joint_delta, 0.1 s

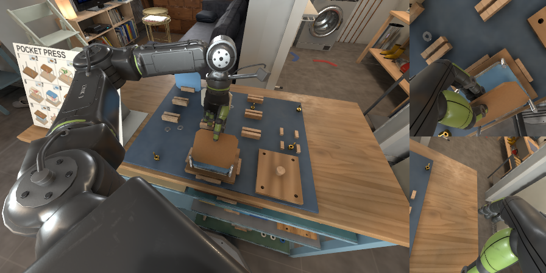R joints 114 45 -77 111 83 -97 65, 457 -158 295, 0 0 -100, 100 0 0, 96, tips 15 -12 123, 21 106 124, 4 106 125, -13 107 122, -28 104 102. L joints 92 58 -83 115 103 -99 82, 346 206 113, -66 -28 -70, -64 -29 72, 0, tips 15 -38 124, 24 -52 125, 6 -52 125, -10 -42 56, -22 -42 51. Torso joints 319. Base. Head 38 50. Camera 83 47 483, 50 39 -77, 61 -79 0

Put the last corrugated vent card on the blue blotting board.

R498501499504498502502500 L476503509512484507507500t502488496i498506498m500506497r500500501l500500500 T504 B500500500
